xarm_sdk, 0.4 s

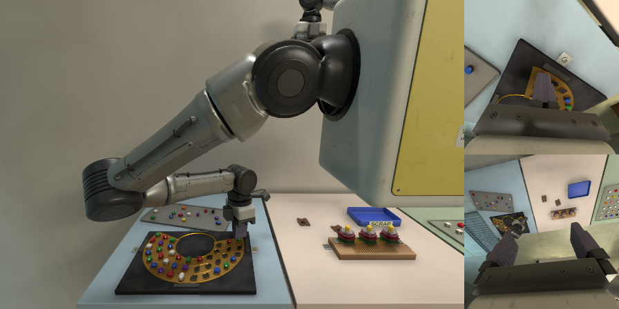R 525 46 569, 0 0 -100, 0 -100 0, 94. L 297 279 46, 0 -1 -100, -92 -40 0, 0. Camera -340 317 456, 97 -2 -25, -2 -100 1
right.set_servo_cartesian([525.2, 45.6, 569.0, -180.0, 0.0, 0.0])
right.set_gripper_position(850)
left.set_servo_cartesian([297.5, 279.5, 45.9, -179.9, -0.4, -66.6])
left.set_gripper_position(0)

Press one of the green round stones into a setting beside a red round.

left.set_servo_cartesian([297.5, 279.4, 40.9, -179.9, -0.3, -66.6])
